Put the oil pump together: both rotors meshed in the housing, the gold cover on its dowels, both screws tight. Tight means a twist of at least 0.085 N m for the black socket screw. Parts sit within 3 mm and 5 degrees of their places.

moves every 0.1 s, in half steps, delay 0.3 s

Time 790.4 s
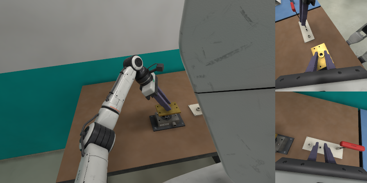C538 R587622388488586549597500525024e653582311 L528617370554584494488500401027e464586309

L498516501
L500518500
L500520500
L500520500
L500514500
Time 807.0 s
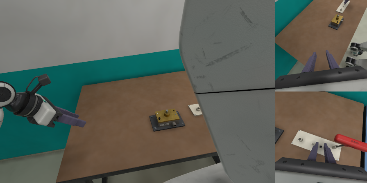C538 R596635390483587547594500534024e658581303 L436600341536585539574500432042e403587254

R500500500500500500476
hold
hold
hold
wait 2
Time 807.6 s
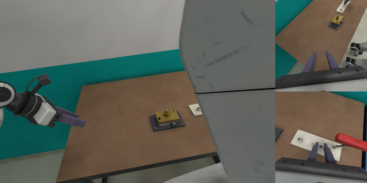C538 R596636390483587547594500534018e658581303 L436600341536585539574500432042e403587254

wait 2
R500488500
R498476499
R492460498
R484452498
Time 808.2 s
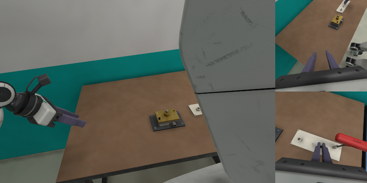C538 R596636390483587547594500534008e658581303 L436600341536585539574500432042e403587254

R478462496500498500500
R478478496
R486490498
hold
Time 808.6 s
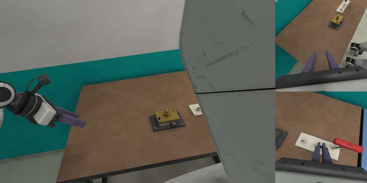C538 R594627390483587547594500534008e658580304 L436600341536585539574500432042e403587254

hold
hold
R486498496500498500500
R469496494
R445494490500496500500
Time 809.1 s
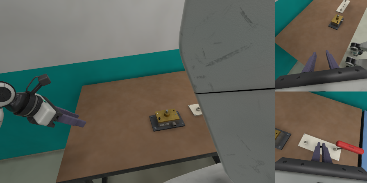C538 R592625389483587547594500535008e657580306 L436600341536585539574500432042e403587254

R425496487500494500500
R409496482500492500500
R402496480500492500500
R400494480500492500500e443510551
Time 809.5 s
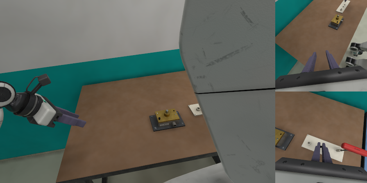C538 R587625388482587547593500536008e654582309 L436600341536585539574500432042e403587254

R400494480500492500500
R399494482499492502500
R400496480499492502500
R406496481500492500500
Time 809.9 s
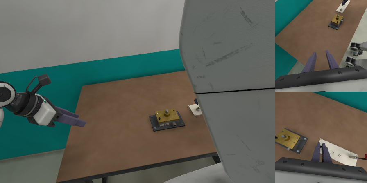C538 R564624384480587545591500542008e643586320 L436600341536585539574500432042e403587254

R417498485500492500500
R447508490
R477520494
R494516498
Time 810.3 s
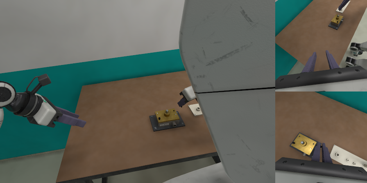C538 R543623380477587544588500547008e627588330 L436600341536585539574500432042e403587254

hold
hold
hold
hold
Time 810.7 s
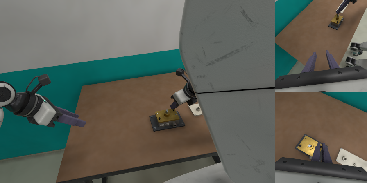C538 R536625378476587543587500549008e622589332 L437600341536585539574500432042e403587254

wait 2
R500506500
R500512500
R500516500
R500514500
R500510500
hold
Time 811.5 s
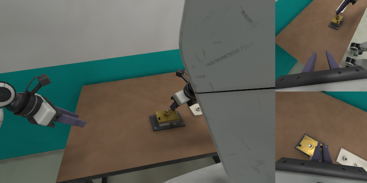C538 R535627378476587543587500549008e622590332 L436600341536585539574500432042e403587254

hold
R500502500500500500514
R500502500500500500512
hold
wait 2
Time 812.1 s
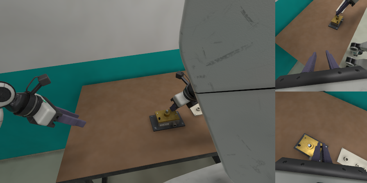C538 R535628378476587543587500549008e622591332 L436600341536585539574500432042e403587254

R500500500
hold
hold
hold
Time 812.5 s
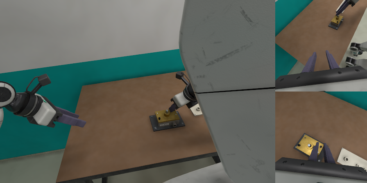C538 R536629378476587543587500549020e622591331 L436600341536585539574500432042e403587254

hold
R500484500
R500462500
R500434500
R504412501
R519402505497502497500
R539404510493506496540
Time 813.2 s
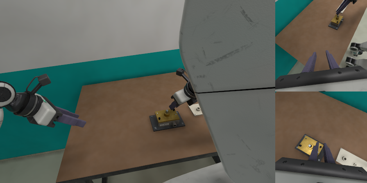C538 R536625378476587543587500549020e622589332 L436600341536585539574500432042e403587254

R564424515486510496540
R588448521483512494540e533452492
R603472525481514493540e548452484
R609488526479514492540e549458480 Le499498498
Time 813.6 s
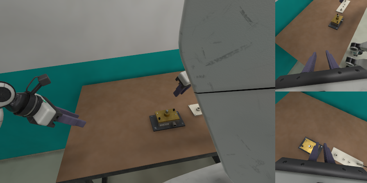C538 R541603380478589541589500546020e620579335 L436600341536585539574500432042e403587254

R611496525479514492539e542468480
R609498525479516492500e537468479 Le499494498
R609504525479516492500e530468481
R611504525479516492500e523472483
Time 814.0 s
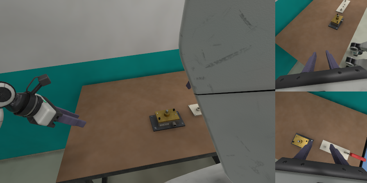C538 R561597384485594531592502538077e629570332 L437600341536585539574500432042e403587254

R611506525479516492500e513472489
R607508524480516491500e504474493
R604506523482514491500e496474499
R592508520484512492500
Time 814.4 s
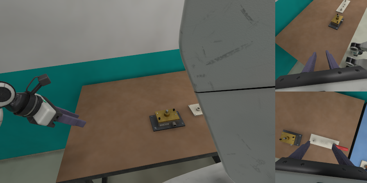C538 R585598390493598516596503527098e636563328 L436600341536585539574500432042e403586254

R560518514489508495500
R525526507497504497500
R507520504
hold
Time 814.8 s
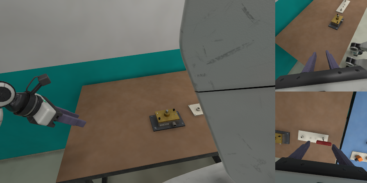C538 R609600395499600501599501515098e635558328 L437600341536585539574500432042e403586254

R499500502501500498500
hold
hold
hold
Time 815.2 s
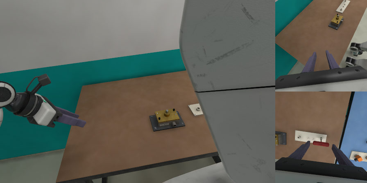C538 R611603395499600500599501514098e635559328 L436600341536585539574500432042e403586254

hold
R499510498
R499520496
R501528496
R501530498
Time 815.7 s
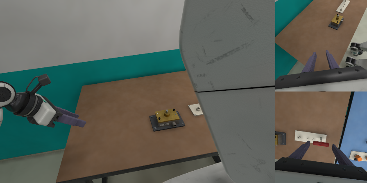C538 R611603395500600500599500514098e635559328 L436600341536585539574500432042e403586254

R500528500
R500522500
R501512498
hold
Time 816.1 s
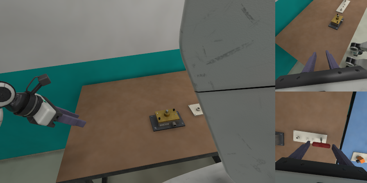C538 R611609395500600500599500514098e637561327 L436600341536585539574500432042e403586254

R500500500
R499500502500500500460
R499500502500500500460
R500500500500500500460
hold
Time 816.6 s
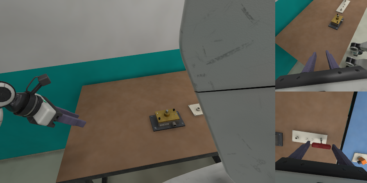C538 R611611395500600500599500514098e637563327 L436600341536585539574500432042e403586254

R500500500500500500460
R500500500500500500460
R500500500500500500490
R500500500500500500490
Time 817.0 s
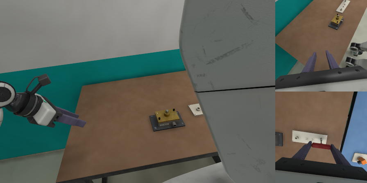C538 R611611395500600500599500514077e637563327 L436600341536585539574500432042e403586254

R500500500500500500490
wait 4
R500488500
R500472500
R500448500
R498430499501498498500
R488426497501486498500e483456502
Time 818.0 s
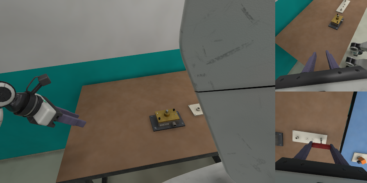C538 R611609395500600500599500514077e637562327 L437600341536585539574500432042e403586254

R479432492500476500500e484450500
R477454492500474500500e488460497
R481478493500476500500e495474497
R488492497500486500500
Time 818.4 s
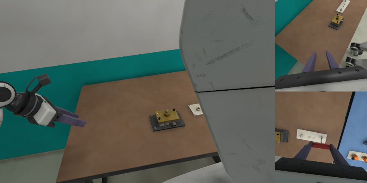C538 R610595394501600500598499521077e634556328 L436600341536585539574500432042e403586254

R496498499
hold
hold
R490498497500488500500e498492499
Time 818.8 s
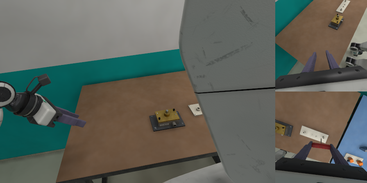C538 R606590393501600501594499534077e632549328 L436600341536585539574500432042e403586254

R477494492500472500500e496482499
R460492487500452500500
R445496481500434500500
R429498477498416499500e484488504
R420496473498402501500e477482508
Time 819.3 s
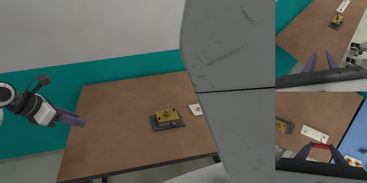C538 R604590392501600501590499544077e632548327 L437600341536585539574500432042e403586254

R414494471498396501500e475488508
R414496471500396500500e470490513
R414496471500396500500e466482510
R414496471499396502500e464484511
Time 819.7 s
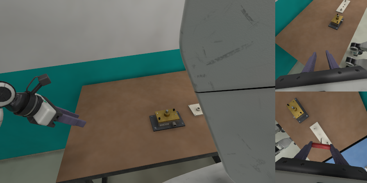C538 R589589388500600500548500588077e629545328 L436600341536585539574500432042e403586254

R414498471498396501500
R414500471498394499500
R414502471500394500500
R414502471500396500500
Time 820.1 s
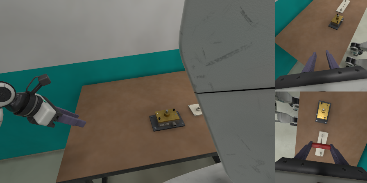C538 R571588381500600501471500596077e622542331 L436600341536585539574500432042e403586254

R414502471500396500500
R414502473500394500500e443488506
R414504473499394502500e442480501
R414502471499396502500
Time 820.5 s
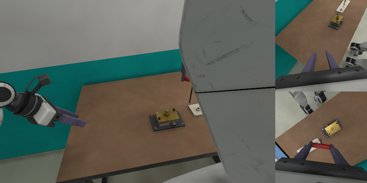C538 R552589375501600500411500546077e611543334 L436600341536585539574500432042e403586254

R416504472500396500500
R418508474502398501500
R429518477502414501500
R447530482500434500500
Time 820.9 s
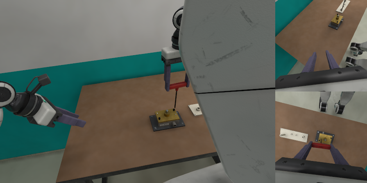C538 R535589370500600500402500478077e597540336 L436600341536585539574500432042e403586254

R471536490499464502500
R490532497
R502520501
R502506501500500500500
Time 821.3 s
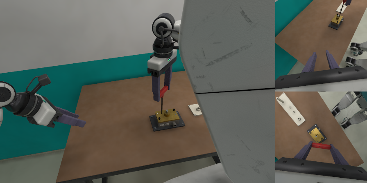C538 R519592364501600501439501420077e585543336 L436600341536585539574500432042e403586254

R500500500
hold
hold
hold
